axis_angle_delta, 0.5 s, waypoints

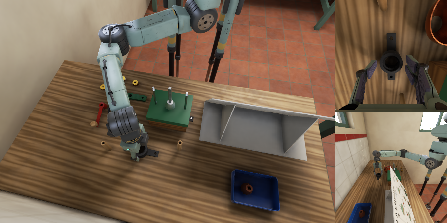R 760 -149 45, 0 0 -100, -100 2 0, 72. Base. Camera 932 11 725, -45 -11 -89, -19 98 -2

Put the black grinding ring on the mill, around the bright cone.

position: 0.0 0.0 -0.3; rotation: -0.40 -0.91 -0.11 0.1; gripper: 4.7
base: 0.0 0.0 0.0
